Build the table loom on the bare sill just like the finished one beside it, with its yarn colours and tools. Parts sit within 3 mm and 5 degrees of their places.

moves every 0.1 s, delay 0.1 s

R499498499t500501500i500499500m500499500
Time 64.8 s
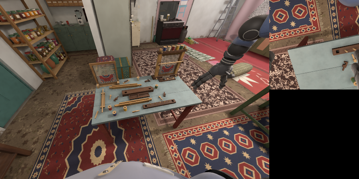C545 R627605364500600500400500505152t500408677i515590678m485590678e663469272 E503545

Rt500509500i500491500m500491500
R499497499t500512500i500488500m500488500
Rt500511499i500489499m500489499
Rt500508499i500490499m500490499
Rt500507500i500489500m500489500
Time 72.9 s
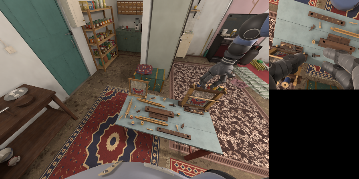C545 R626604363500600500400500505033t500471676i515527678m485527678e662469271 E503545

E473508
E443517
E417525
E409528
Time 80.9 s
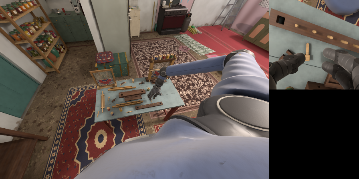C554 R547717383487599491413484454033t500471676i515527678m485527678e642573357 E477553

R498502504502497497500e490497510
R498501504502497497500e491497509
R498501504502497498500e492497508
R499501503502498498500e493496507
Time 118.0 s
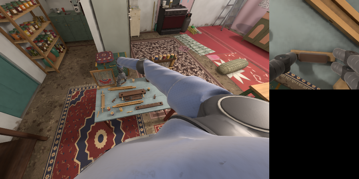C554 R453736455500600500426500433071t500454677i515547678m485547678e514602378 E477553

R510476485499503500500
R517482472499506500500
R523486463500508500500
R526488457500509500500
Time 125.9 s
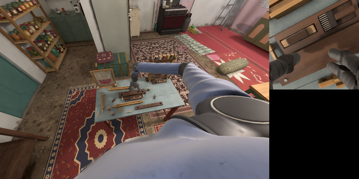C554 R494724414500600500411500546052t500462676i515537678m485537678e587604377 E477553

R482498530501541500500i500499500m500499500e472508504
R483498528501539500500t500505499i500497499m500496499e473508503
R484498526501537500500t500501500i500499500m500499500e472498508
R486499523501531500500t500504500i500497500m500497500e475495508
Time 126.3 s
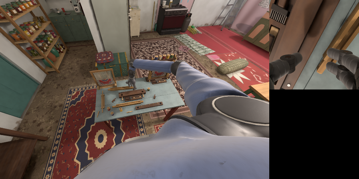C554 R487724426500600500448500586047t500465676i515534678m485535678e578606378 E477553

R489500518501524500500t500499501i500499501m500499501e479500504
R494505510501516500500
R496507504501508500500t500498500
R499504501
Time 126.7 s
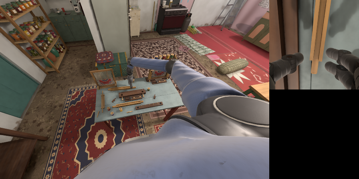C554 R483725434500600500484500599044t500467677i515533678m485534678e570606380 E477553

hold
hold
hold
R499512500
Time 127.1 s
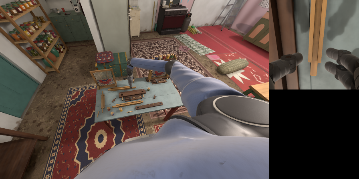C554 R482727435500600500486500599045t500466677i515533678m485533678e569606380 E477553

R499524501
R500526500
R500520499
R501510498
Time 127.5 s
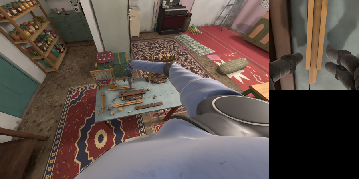C554 R482735436500600500486500599045t500466677i515533678m485533678e565610379 E477553

R500502498
Ri500501500
hold
Rt500504500i500495500m500495500
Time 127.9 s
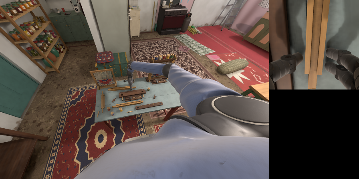C554 R482738436500600501486499599045t500466677i515533678m485533678e565612378 E477553

Rt500511500i500489500m500488500
R500499498t500503499i500497499m500497499
R500499498t500506499i500495499m500495499
Rt500507498i500494498m500495498
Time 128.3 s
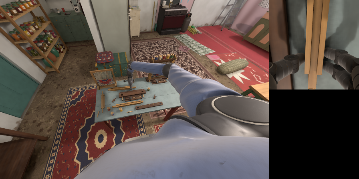C554 R482738436500600501486499599032t500473676i515526678m485527678e565612378 E477553

Ri500494499m500494499
Rt500505499
hold
hold
hold
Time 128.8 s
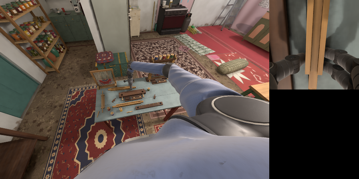C554 R482738436500600500486500599028t500474676i515525677m485525677e565612378 E477553

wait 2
R498486499
R496472498
R492456498e503482509
R488445497e501477512
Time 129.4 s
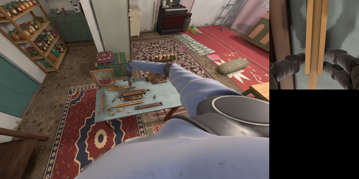C554 R481730435500600501486499599029t500474676i515525678m485525677e568607380 E477553

R481439497e495477512
R476440496e487478512
R471443496e480478512
R466446496e475474513
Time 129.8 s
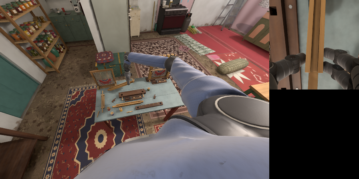C554 R474708435500600501486499599029t500474676i515525678m485525677e567599383 E477553

R461448494e469464516
R457451494e464457517
R453455493e458452516
R450460493e454446513
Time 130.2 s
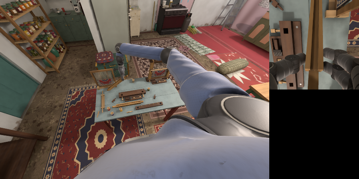C554 R456684432500600501486499599028t500474676i515525678m485525677e551579391 E477553

R446464493e446441510
R445469492e443443504
R444475491e439449498
R443479492e439465492
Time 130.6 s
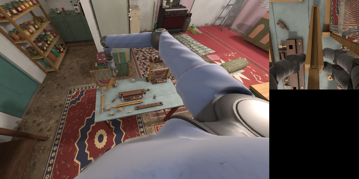C554 R436672429501600500486500599028t500474676i515525678m485525677e534559394 E477553

R447486492e445490489
R453491492e451500488
R466495494
R479497496501500501500
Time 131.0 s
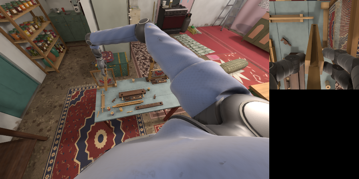C554 R414665427501600500486500599028t500474676i515525678m485525677e510549390 E477553

R491499497
R497499498
hold
hold
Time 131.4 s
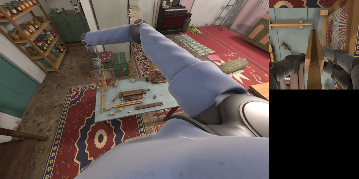C554 R408665426500600500486500599028t500474676i515525678m485525677e505549388 E477553

hold
R500487498t500507498i500494499e497490500
R504476498t500512496i500491497m500492498
R517473497t500514495i500489497m500491498e514476504
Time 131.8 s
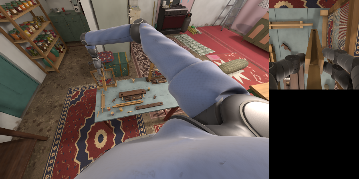C554 R408663426500600500486500599028t500474676i515525678m485525677e506547388 E477553

R533477495500500499500t500514495m500490497
R549483494500499499500i500489497e544481510
R559493493500499499500m500490497e550481509
R564493494500499498500e553483507
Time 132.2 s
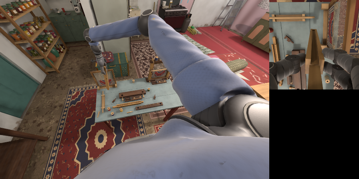C554 R422656424501600501485499599027t500475676i515524678m485524677e520538392 E477553

R563493493e553489505
R563495492499499498500e554494503
R562494492499499498500e553493500
R563495492500499498500e553496498
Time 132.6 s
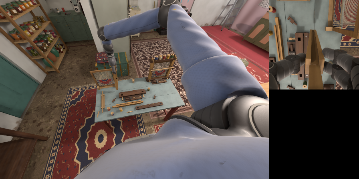C554 R453653421503600502484499599027t500475676i515524678m485524677e552529395 E477553

R562494493500499498500e554495495
R563494493499499498500e552497493
R564495493499498498500e552499491
R559494494500499498500e550497489
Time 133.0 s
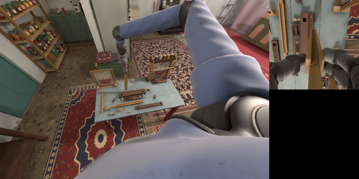C554 R478651419505600502482499598027t500475676i515524678m485524677e571527393 E477553

R556495493500499498500e547498487
R548495493e541499487
R540494495500499498500
R532496496
